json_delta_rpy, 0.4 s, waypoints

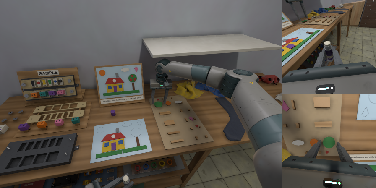R 711 -262 842, -1 0 -100, 20 98 0, 67. L 320 1 775, 42 -80 -42, -88 -47 0, 27. Base. Head -12 39. Camera 139 -18 1405, 76 -16 -63, -21 -98 0

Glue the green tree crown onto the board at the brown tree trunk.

{"right": {"position": {"x": 0.9, "y": -0.9, "z": -15.7}}, "left": {"position": {"x": 0.2, "y": 0.0, "z": 0.1}, "grip": 0.00}, "base": {"forward": 0.1, "left": 0.0, "turn_left": 0.0}}
